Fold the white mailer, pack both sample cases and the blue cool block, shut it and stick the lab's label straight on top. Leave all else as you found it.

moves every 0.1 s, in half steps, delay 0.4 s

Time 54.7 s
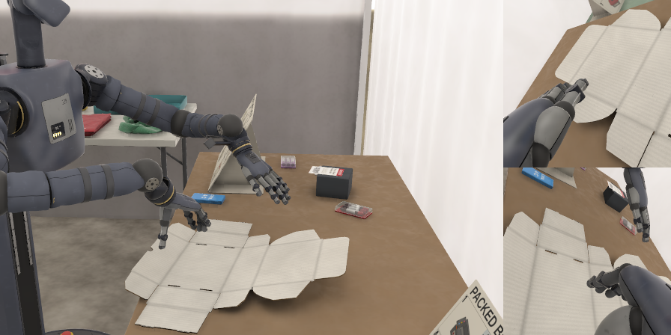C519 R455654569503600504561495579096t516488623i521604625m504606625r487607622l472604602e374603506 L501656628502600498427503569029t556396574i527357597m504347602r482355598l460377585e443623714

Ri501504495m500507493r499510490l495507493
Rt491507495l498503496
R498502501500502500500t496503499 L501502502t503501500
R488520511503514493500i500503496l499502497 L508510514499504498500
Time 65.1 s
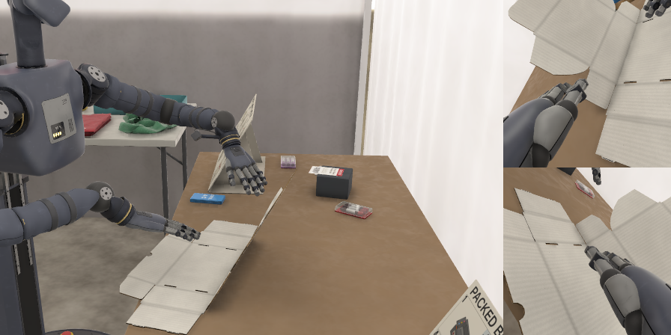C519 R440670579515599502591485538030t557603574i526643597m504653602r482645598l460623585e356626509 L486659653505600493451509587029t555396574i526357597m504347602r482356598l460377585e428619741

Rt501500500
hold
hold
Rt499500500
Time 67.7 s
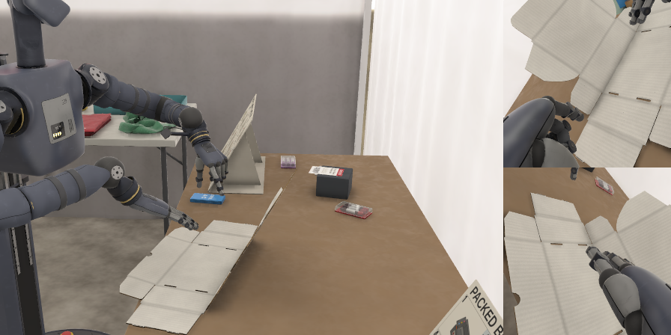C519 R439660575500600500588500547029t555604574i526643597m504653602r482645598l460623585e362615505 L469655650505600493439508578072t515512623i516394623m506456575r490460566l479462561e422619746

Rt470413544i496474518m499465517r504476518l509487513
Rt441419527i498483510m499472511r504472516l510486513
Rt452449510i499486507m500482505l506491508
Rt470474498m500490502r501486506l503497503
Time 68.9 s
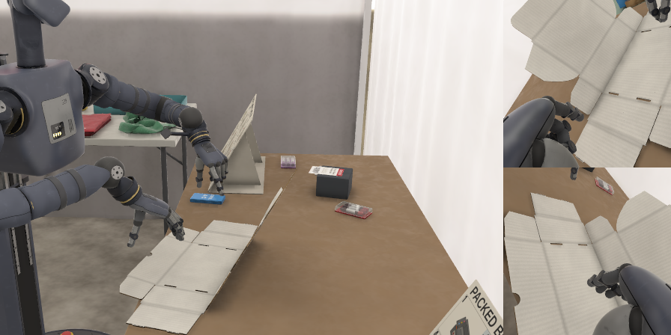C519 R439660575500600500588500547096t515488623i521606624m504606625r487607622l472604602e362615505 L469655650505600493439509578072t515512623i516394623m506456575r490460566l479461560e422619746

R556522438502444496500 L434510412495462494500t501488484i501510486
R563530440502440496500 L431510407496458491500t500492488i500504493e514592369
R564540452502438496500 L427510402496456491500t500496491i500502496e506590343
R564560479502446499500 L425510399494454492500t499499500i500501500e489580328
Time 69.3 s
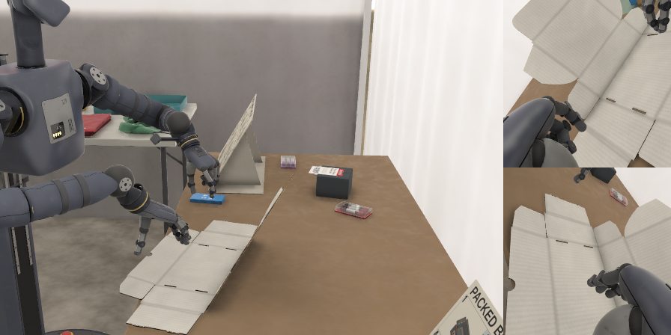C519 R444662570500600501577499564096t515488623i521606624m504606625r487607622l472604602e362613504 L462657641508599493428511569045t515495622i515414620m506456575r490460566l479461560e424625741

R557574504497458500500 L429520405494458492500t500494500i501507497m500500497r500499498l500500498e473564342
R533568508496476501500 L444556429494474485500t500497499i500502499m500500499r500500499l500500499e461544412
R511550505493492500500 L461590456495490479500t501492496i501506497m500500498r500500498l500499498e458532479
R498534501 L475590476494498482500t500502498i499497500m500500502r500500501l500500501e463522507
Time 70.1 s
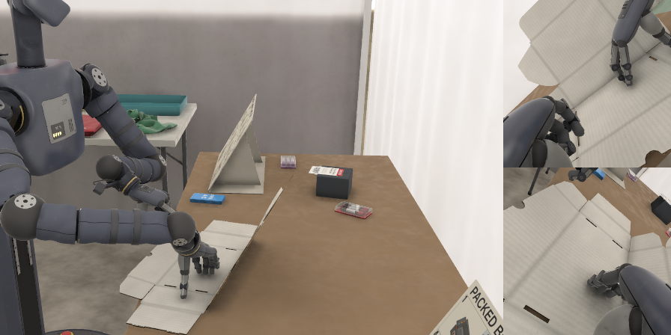C519 R464681560501600501529499596096t515488623i521606624m504605625r487607622l472604602e384620518 L437672607528596492408530527022t516479606i517427606m506456573r490460565l479461558e419655694

hold
Rm499503502
R496528498t500502500m499503502
Rm499504502
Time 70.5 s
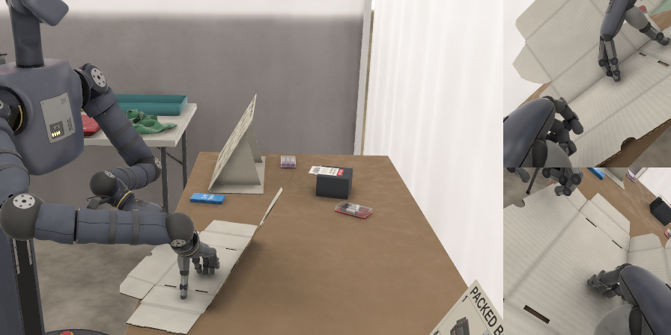C519 R464682560502600502529498596096t515487622i521606624m505605624r487607622l472604602e384620518 L436678605533594490410534527029t516483607i516423607m506456575r490460566l478461560e415657695

L507502500
Rt499500500m499504502 L509502499
Rt499498499
Rt499496498m498504502
Rm498505501
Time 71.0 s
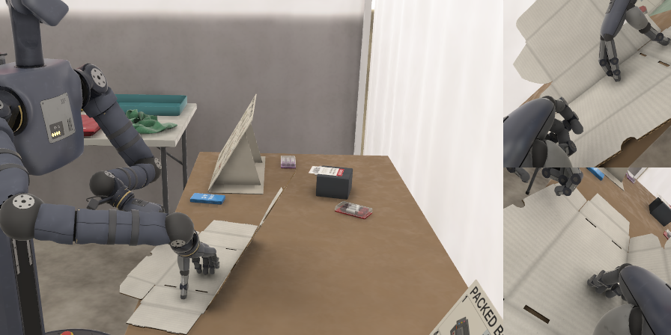C519 R464682560502600502529497596096t515487622i521606624m505605624r487607622l472604602e384621518 L436678605533594490410535527029t516483607i516423607m506456575r490460566l478461560e415657695

Rm498505501
Rt500500501m498505501 L504504499500500503500
Rt500501502m498505501 L507512500501500504500
Rt500502502 L510522497503500508500
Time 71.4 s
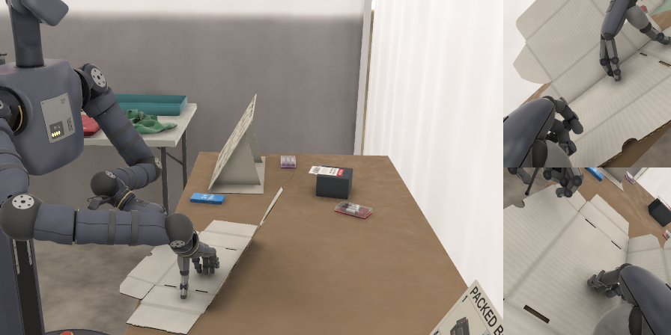C519 R464681560503600503529496596096t515487621i521606624m505605625r487607622l472604602e384621518 L436678605533594490410535527029t516483607i516423607m506456575r490460566l478461560e416657695

Rt500504501m498506501 L512530496503500510500
Rt501505501 L515526494503498510500
Rt501506501 L524516492
Rt501505502 L532502489499500498500
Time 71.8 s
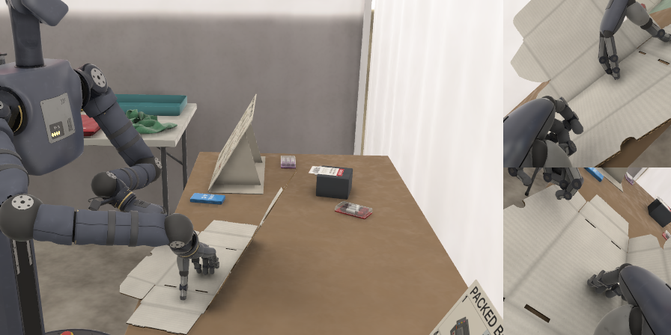C519 R463681560503600503529496596096t515484621i521606624m504606626r487607622l472604602e384621518 L437680605531594490410533528029t516483607i516423607m506456575r490460566l478461560e415657695

Rt501505502 L531492492497500490500e516492498
Rm497505500 L527478493494500482500
L524464495494500477500
L524458495496500484500
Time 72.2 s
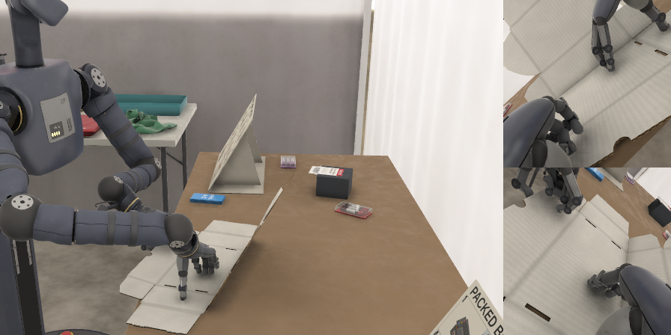C519 R463681559503600503529496596096t515487622i521606624m504607626r487607622l472604602e384621518 L440684604527596492408528527029t516483607i516422607m506456575r490460566l478461560e415657694

L531456492500500500500
L539458486502500513500
Rm498504500 L546464485502500513500e532478479
L550472484503500508500
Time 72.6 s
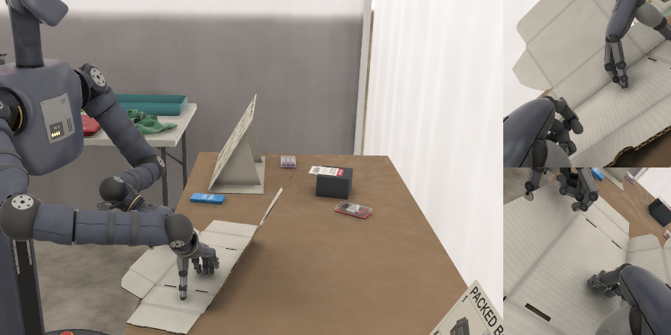C519 R463681559503600503529497596096t515487623i521606624m504607626r487607622l472604602e384621518 L444679602538592489412539526029t516484607i516422607m506456575r490460566l478461560e418656694

L553482484
Rm499503500 L554492483t501498499
L557504484
Rm500502501 L556518485
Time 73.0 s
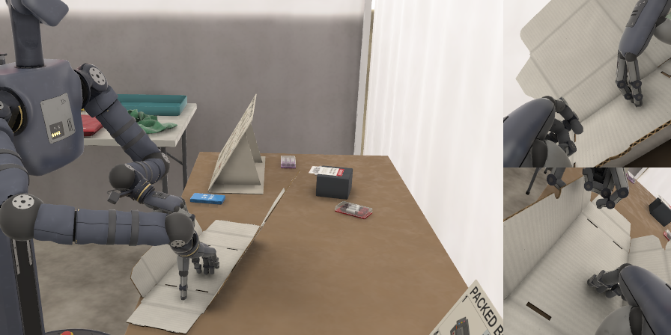C519 R464681560503600502529497596096t515488623i521606624m503608625r487607622l472604602e384621518 L452670600534593490410536527030t515485607i516422607m506456575r490460566l478461560e423652691

L553528484t501498499
Rm501502501 L545532487e509492496
Rt501504501 L533532491
Rm501501501 L510516497
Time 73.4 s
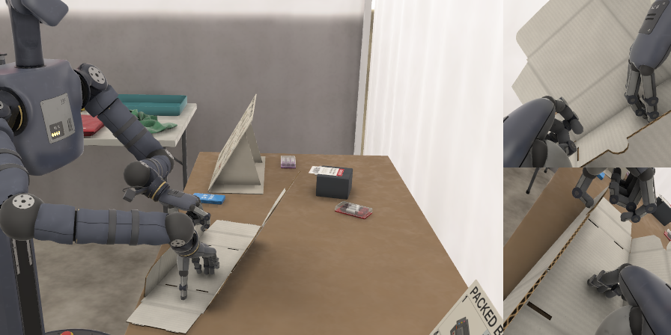C519 R464682560502600502529498596096t515488623i521606624m503608625r487607622l472604602e384621518 L461668598533594491410535527030t516484607i516422607m506456575r490460566l478461560e427649688

Rm501501502 L479486508
Rt501505501 L453472517
Rm501500502 L436478521t500501500
Rt500506501 L431486525500500503500e485512513
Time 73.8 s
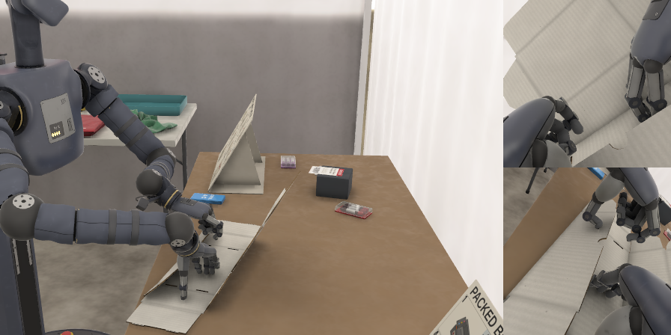C519 R464682560502600502529498596096t515488623i521606624m503608625r487607622l472604602e384621518 L470673595533594491410534527028t516483606i516422607m506456575r490460566l478461560e428648687

L436484531503500508500
Rt500505501m500499502 L450466541505504514500
Rt500503500 L470434554508508521500t500501500
Rm500498502 L500420569509522523500
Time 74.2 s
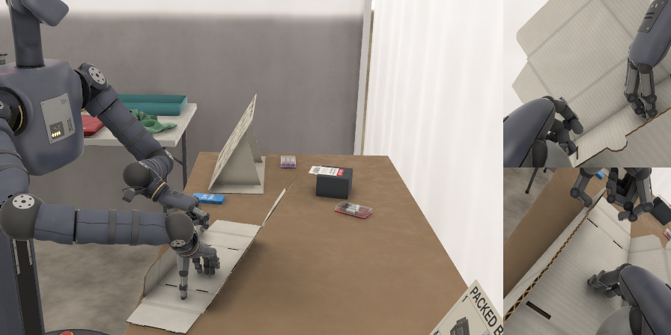C519 R464681560503600502529497596096t516488623i521606624m504608625r487607622l472604602e384621518 L459668598533594490410535527028t516483606i516422607m506456575r490460566l478461560e426650689

L530434579510546517500e541444601
Rt500504501m501497501 L545454576508558511500
L542468561504550509500
Rm501497501 L528478539502532506500
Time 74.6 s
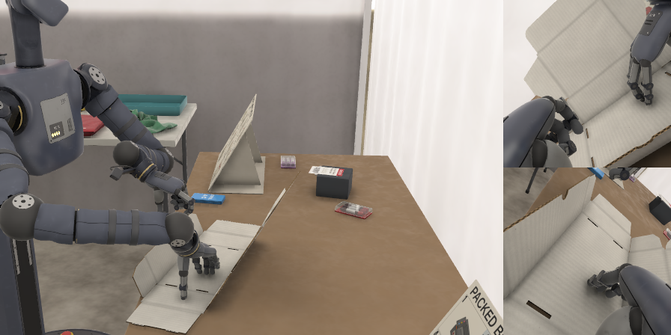C519 R464681559502600502529498596096t516490623i521606624m504609625r487607622l472604602e384620518 L450660606525597492408526530029t516483606i516422607m506456575r490460566l478461560e426650693

L514490517501514504500
Rt499505501m501498502 L507500503501504502500
hold
hold
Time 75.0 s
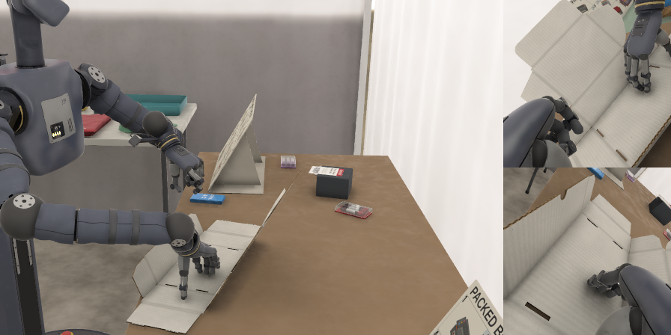C519 R464681560502600502529497596096t516488622i521606624m504607625r487607622l472604602e384621518 L456648623512599491424515563029t516483607i516422607m506456575r490460566l478461560e432638715

hold
hold
Rm501496503 L502504499
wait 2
Rt499504501
hold
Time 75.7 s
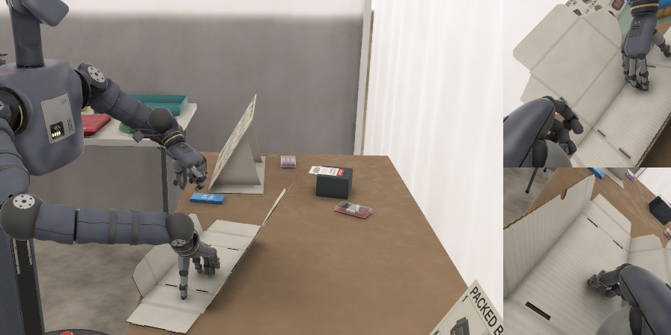C519 R464681560502600502529498596096t516489622i521606624m504607625r487607622l472604602e384621518 L457648624511599491426514566029t516483607i516422607m506456575r490460566l478461560e432635719

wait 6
Rm500496501
hold
Rt498504501
Rm501496502
hold
hold
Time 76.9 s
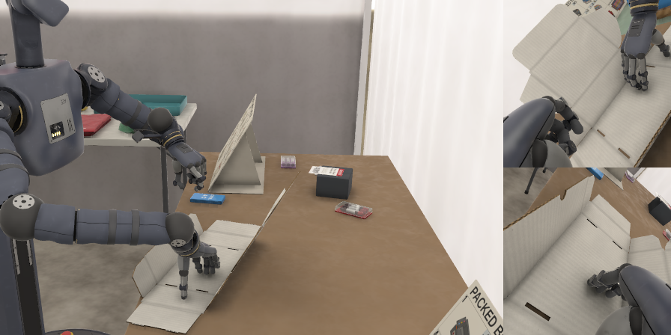C519 R464681560503600502529497596096t515489623i521606624m504607626r487607622l472604602e384621518 L457648624511599491426514566029t516483607i516422607m506456575r490460566l478461560e432635719

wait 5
Rt499504500m501496503
hold
hold
Rt499504501
hold
hold
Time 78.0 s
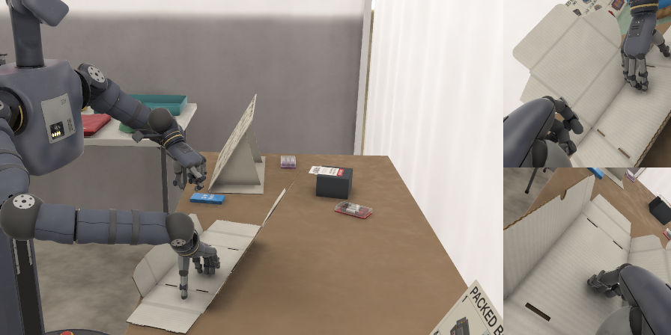C519 R464681560502600502529498596096t515489623i521606624m504607625r487607622l472604602e384621518 L457648624511599491426514566029t516483607i516422607m506456575r490460566l478461560e432635719

Rm501496502
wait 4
Rm501496501
Rt500504501
hold
Rt500504501
hold
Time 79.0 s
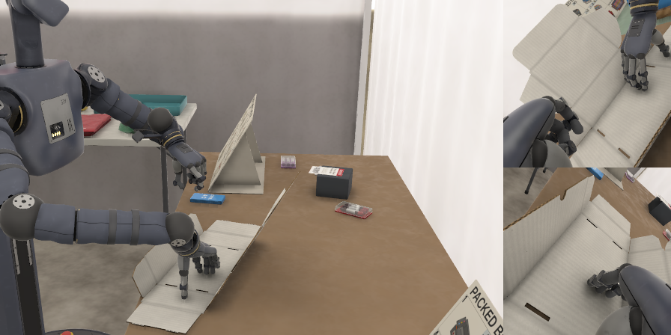C519 R464681560503600502529497596096t515489623i521606624m504606626r487607622l472604602e384621518 L457648624511599491426514566029t516483607i516422607m506456575r490460566l478461560e432635719

hold
hold
hold
Rt500503501
Rm501497503
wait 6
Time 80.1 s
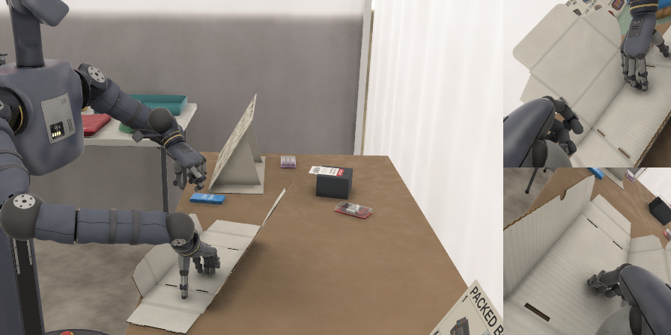C519 R464681560503600502529497596096t515489623i521606624m504606625r487607622l472604602e384621518 L457648624511599491426514566029t516483607i516422607m506456575r490460566l478461560e432635719

hold
Rm501497501
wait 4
Rm501498502
hold
hold
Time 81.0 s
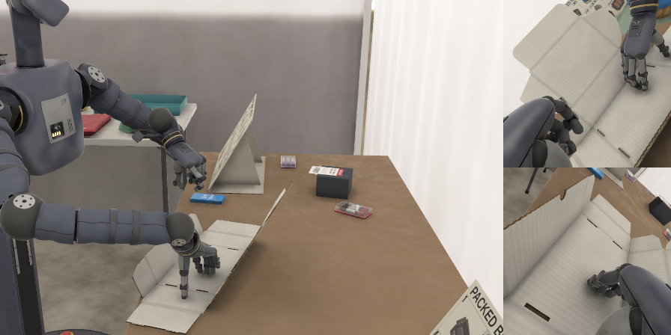C519 R464681560502600502529497596096t515489623i521606624m504606625r487607622l472604602e384621518 L457648624511599491426514566029t516483607i516422607m506456575r490460566l478461560e432635719

hold
hold
Rt500503500
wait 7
Rm501497502
hold
hold
hold
hold
hold
hold
Rm501496502
hold
hold
hold
hold
Lt502499501i500499501
Lt522488504i500486506m500500511r500501504
Lt543469499i501466507m498482539r499496528l501501509
Lt549449486i507446495m497433548r495459553l494483537
Lt531438471i509454487m499401521r493407535l483444541
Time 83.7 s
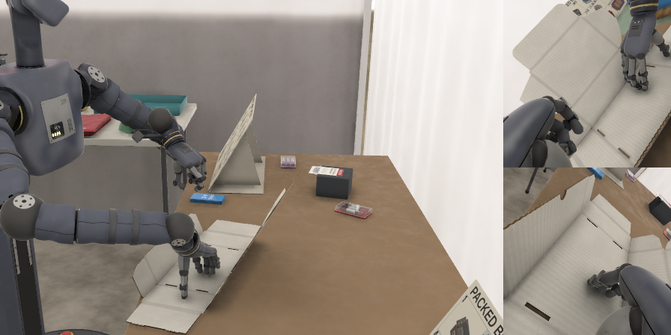C519 R464681560502600502529498596096t515489622i521606624m504607625r487607622l472604602e384621518 L457648624511599491426514566029t516483607i516422607m506456575r490460566l478461560e432635719

Rm501496503 Lt500440466i508473486m500409487r494402503l480423519
Li505490492r498440483l486437493
Lt485482490i503495495r500483488l495469485
Lt491494499i502496496r499493493l501491493
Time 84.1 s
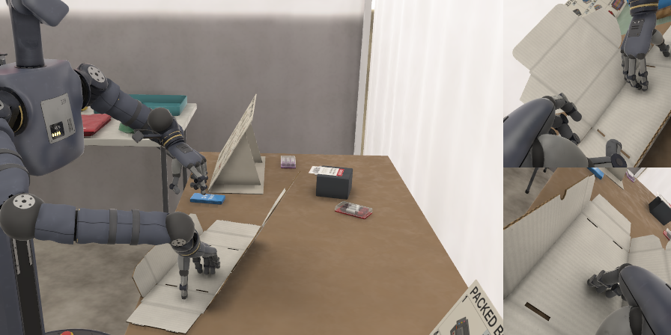C519 R464681560502600502529498596096t515489622i521606624m504607625r487607622l472604602e384621518 L457648624511599491426514566029t558457608i517387615m504438615r489455597l480462574e432635719

Lt495498501r499494494l501494493
Rm500496502
Rm500496501
R494526499 L514506509501506502500t501500500
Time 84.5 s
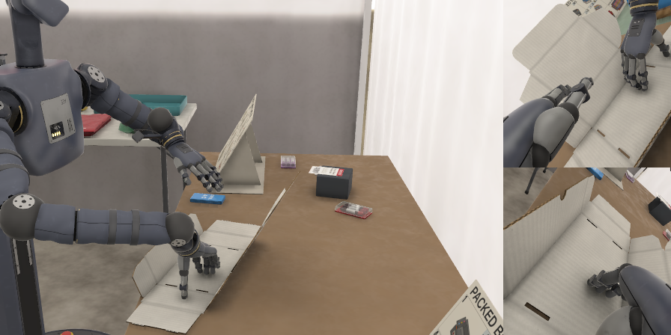C519 R464681560503600502529497596096t515489622i521606624m504606626r487607622l472604602e384621518 L457648624511599491426514566030t560398574i526360600m504347603r483361604l460384592e432635719

R494520499495500506500 L532512534502518503500l500500501
R496512501496502505500 L552520561505530504500
R496504505498502504500 L569526586505542504500l499500500
R497496510 L578528599505548504500t499499500
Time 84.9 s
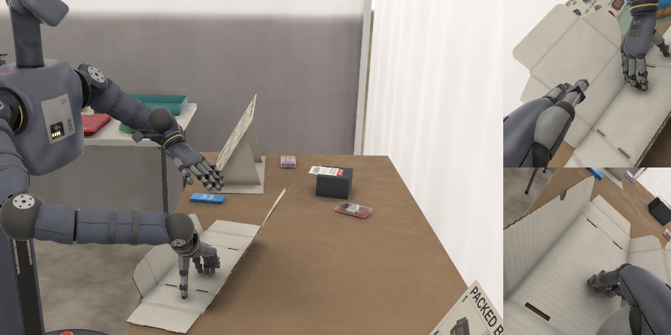C519 R464681560503600502529497596096t515489622i521606624m504606626r487607622l472604602e384621518 L457648624511599491426514566030t556396575i527357597m504347602r482355598l461378585e432635719

R495488514497502502500t500499501 L583526605505550504500
R498488521t500497500m501500500 L582526604505548504500
R499496530t500496500m500503499 L581526599505548504500t496499500
R499508533496500501500 L583538568507542503500t495498500
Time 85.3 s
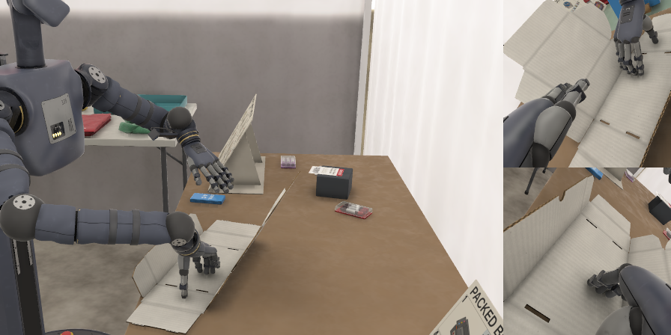C519 R464681560501600502530497595096t515491623i521606624m503605626r487607622l472604602e384621518 L466652635507600493441510580030t557397575i527357597m504347602r482355598l460378586e429627733

R499514523m500503499 L591558511507524503500t495498500
R500518510 L597574467508510501500t501500500
R500520500 L600578450510504500500
R497524500m499502500 L589572453509504499500t501500500
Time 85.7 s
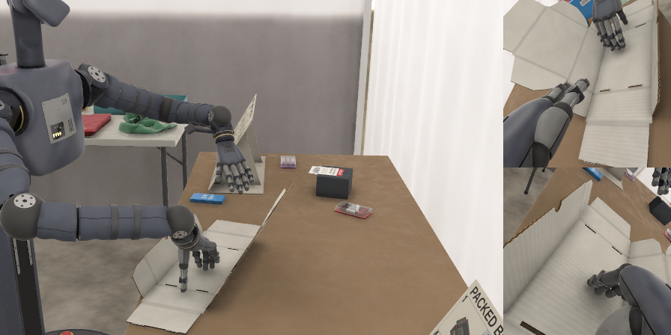C519 R463679565501600501531499595096t515489623i521606624m504604627r487607622l472604602e384620518 L483657658501600495473505596030t557397574i527357597m504347602r482355598l460377585e426618743

R497526500 L570558464506504498500t501500500
R497528500 L548540478t501501500
R497526500m498502501 L523520488503500498500t499500500
Rm498503501 Lt497499500
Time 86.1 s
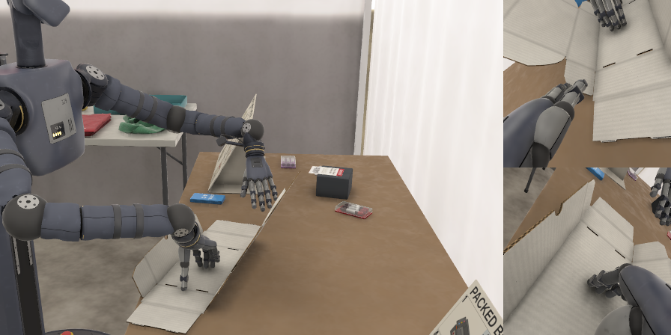C519 R463681568501600500531499595096t515487623i521606624m505605625r487607622l472604602e385621519 L503671656499600500484500599029t555396574i527357597m504347602r482355598l460377585e438623724

R497526500495500506500t501502501 Lt494498500
Rm498504502 Lt498499500
Lt502501500
Rm498505502
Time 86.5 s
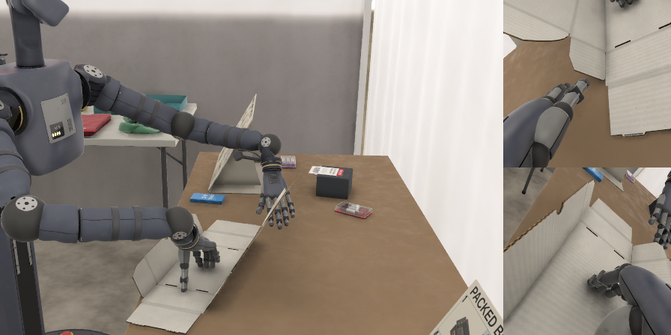C519 R463682568503600502531497595096t515486623i521606624m505605624r487607622l472604602e384622519 L513679651499600503486497599030t557397574i527357597m504347602r482355598l460377585e444624708

Rt501503501 L503504498
Rm497506501 L500510490
L495516479501502502500
Rt501503501m497506501 L488524467504504502500
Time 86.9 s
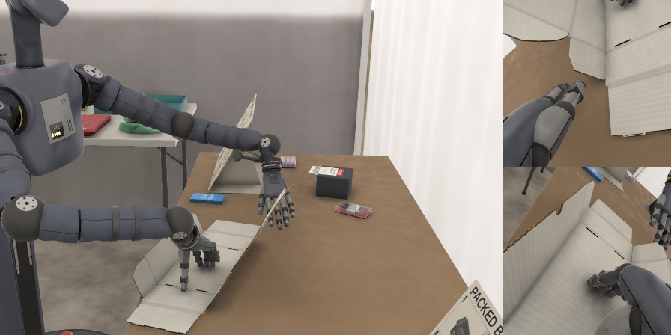C519 R463681568502600502531497595096t515487623i521606624m505604625r487607622l472604602e385622519 L513679651500600503486497599029t553395575i527357597m504347602r482355598l460377585e444624709

Rm497507501 L485528459504504502500
L488526462503504500500
Rt501503501m497507500 L490518473503506500500
Rm497507500 L481496491503520500500
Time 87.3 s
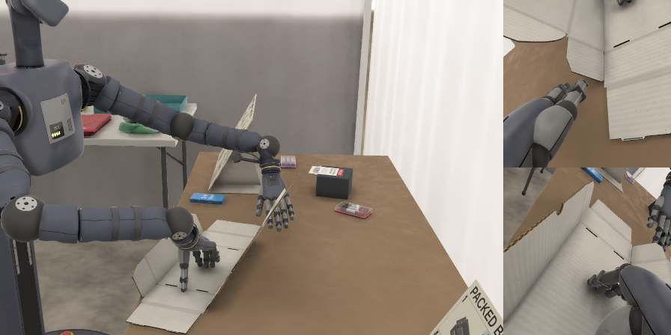C519 R463681568503600502531497595096t515487623i521606624m505605625r487607622l472604602e384622519 L512680649500600504486496599029t555396575i527357597m504347602r482355598l460377585e444625708

L470472507500536500500
Rm496508500 L461464504500538500500e501486526
Rm496508499 L455470493500530500500
L449478485500512503500i501499499
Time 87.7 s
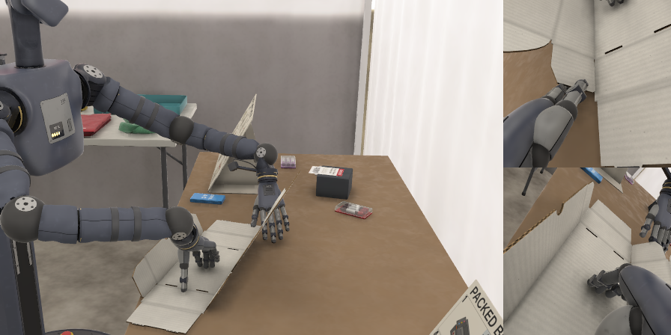C519 R463681568503600503531497595096t515488623i521606624m505605626r487607622l472604602e384622519 L509684642500600506489494599029t555396575i527357597m504347602r482355598l460377585e444627703

L444486481500494503500
L446490477501484502500
Rt501504501 L446494473501480502500
Rm499500501 L448496466501474502500m501499498
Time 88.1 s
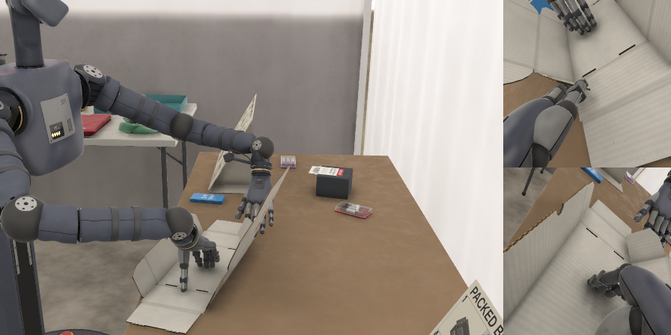C519 R463681568503600503531497595096t515488623i521606624m504607626r487607622l472604602e384622519 L501678641502600507514493599029t555396575i526357598m504347602r482355598l460377585e444625708

Rm500499501 L452498461501470502500m502499498
Rm500498502 L457500454503466500500
Rt501505502m500497502 L464502450506464501500m502498498
Rm500496502 L472506444507464503500
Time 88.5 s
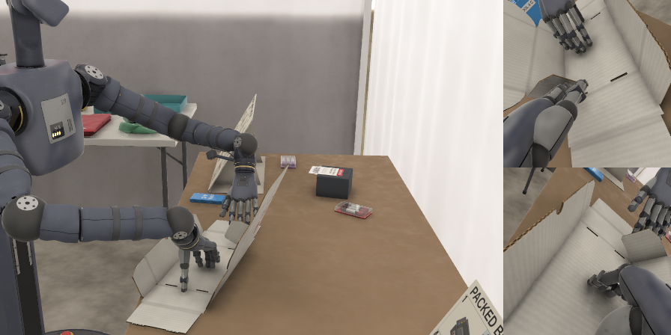C519 R463682568502600502531498595096t515487623i521606624m502611624r487607622l472604602e385622519 L490675638501600508507492599029t555396575i527356597m503348603r482355598l460377585e440627715

Rt501506501m501495502 L480508441508466504500
Rt501507502m501494503 L487508451507472503500m501499499
Rm501493503 L495506462504480502500
Rm501492503 L499506478
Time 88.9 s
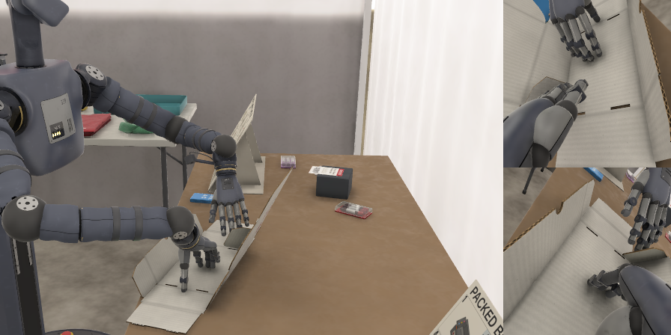C519 R463682568502600502531498595096t515486622i521606624m503611624r487607622l472604602e385622519 L479674628499599510480490598030t555396575i527356596m504347602r482355598l460377585e438630715

Rt501508502m501491503 L503504493501496502500
Rt501509502
Rm501490502 Lm499500500
Rm501489502 L504504499m499501501
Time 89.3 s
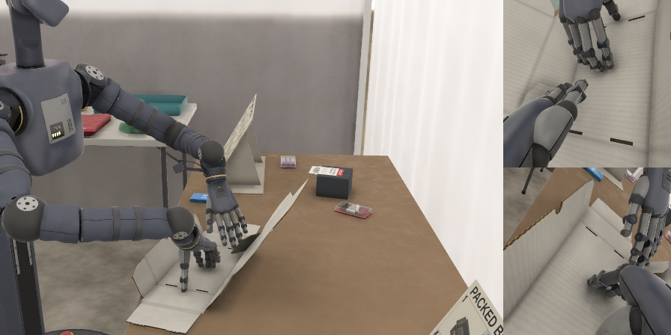C519 R464682568502600502531498595096t516487623i521606624m503611625r487607622l472604602e385622519 L475675617494599514461485591030t555396575i527356596m505346601r482355598l460377585e440632706

Rt500508502m501488502 Lm498501501
Rt500507502m501488503
Rt500506501m501487503
Rt500505501
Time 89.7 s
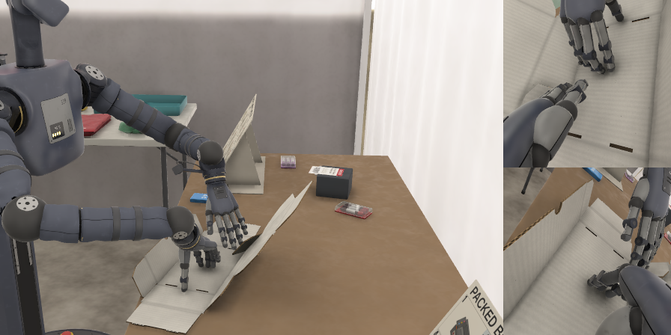C519 R464682568502600502531497595096t516487623i521606624m503611625r487607622l472604602e385622519 L475676617494599514459485590030t555396575i527356596m506346601r482355598l460377585e440633705

Rm501486503 L504502502500502500500
Rt499505501 L512496531497518500500
Rm502485503 L526492563493536497500
L541494581490546497500
Rm502484503 L553500577492546499500
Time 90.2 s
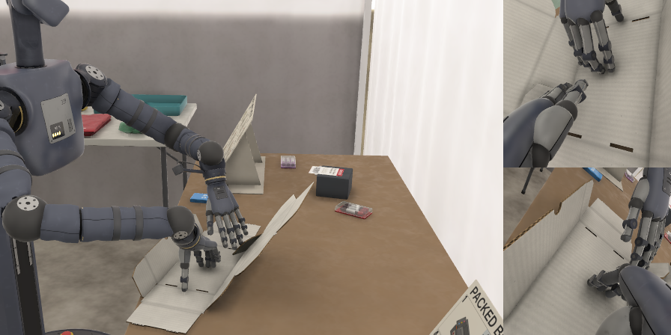C519 R464682569502600502531498595096t516487622i521606624m503610624r487607622l472604602e385622519 L475676617494599514459485590030t555396575i527356596m505347602r482355598l460377585e440633705

Rm502484503 L562506569493534500500
L564508565496520501500
Rm502484503 L528506576500500510500
L481498587504486522500
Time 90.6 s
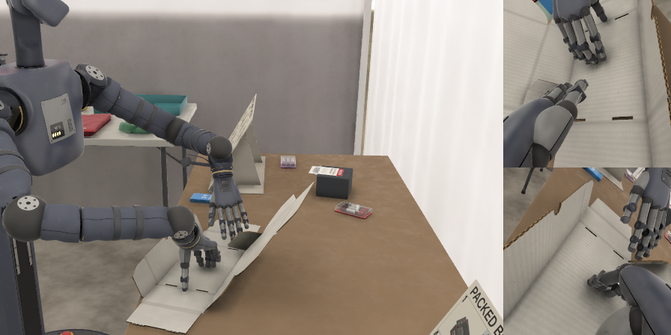C519 R464681569502600502531498595096t515489623i521606624m504609625r487607622l472604602e385622519 L479674628498599510480489597030t555396575i527356596m504347602r482355598l460377585e439630715

Rt499503500m501483503 L440496595508482531500e467480578
L418494591509484540500
L407494579509480543500
Rm502483502 L405494563510474545500
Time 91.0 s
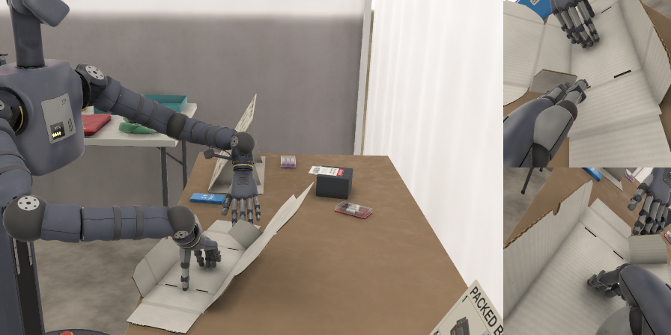C519 R464681569502600502531498595096t516489623i521606624m504608625r487607622l472604602e385622519 L489675643497600507495493600030t555396575i527356596m504347602r482355598l460377585e438627720

L401496534511464546500
Rm502482502 L400498508511454546500
L401500492511452546500
L406500486510454542500
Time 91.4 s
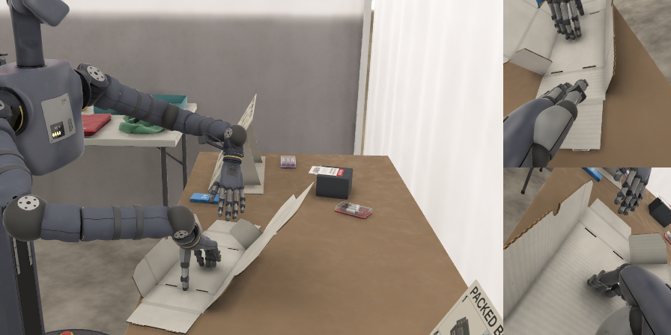C519 R464681569502600502531498595096t515489623i521606624m504608625r487607622l472604602e385622519 L475674660474596509486487598030t555396575i527356596m504347602r482355598l460377585e429623737

L426502469507470527500
L452504451e503508493
L473506435
L488504432
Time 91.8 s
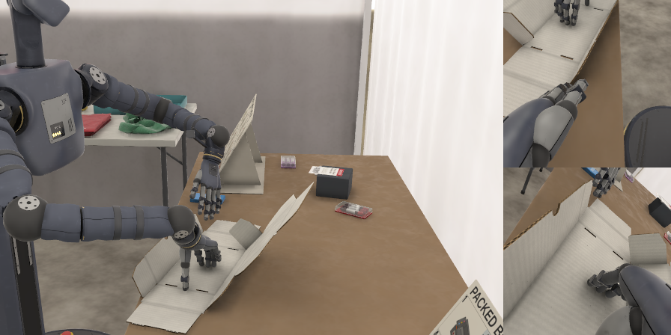C519 R464681569502600502531498595096t515489622i521606624m504607625r487607622l472604602e385622519 L452672666443582503465473590030t555396575i527356596m504347602r482355598l460377585e420620747

Rm501486503 L510498441
Rm501488503 L532494455
Rm501489503 L552494483500504500500
Rm501491503 L563496506500510500500
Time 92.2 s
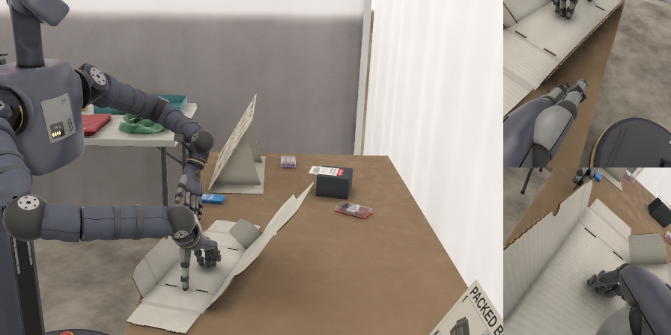C519 R464681569502600502531497595096t515489622i521606624m504604625r487607622l472604602e385622519 L437672657431572495456463582030t555396575i527356596m504347602r482355598l460377585e419621747

L569496514500512500500
Rm501492502 L567496508500514500500m501500500
Rm501493502 L563494489500516500500m500499499
Rt500502501m501494502 L560492467500520500500m500498498
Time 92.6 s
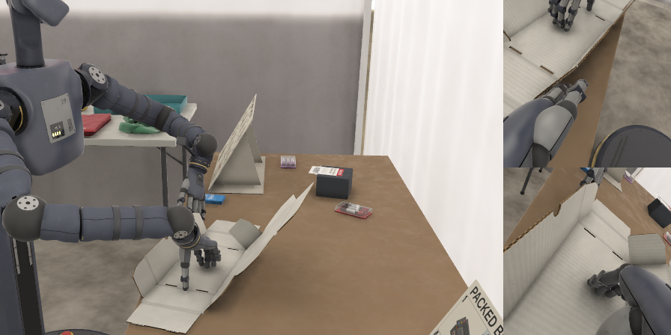C519 R464681569503600502531497595096t515490622i521606624m504602626r487607622l472604602e385622519 L442671648431572496457463582030t555396575i527356596m504347602r482355598l460377585e425625739

Rm501495502 L546492447502522499500i499500500
Rm501496501 L528492436503522500500
Rm501497501 L505490432504520502500i499499498
Rm501498501 L487490433505518504500i500498498m500501501
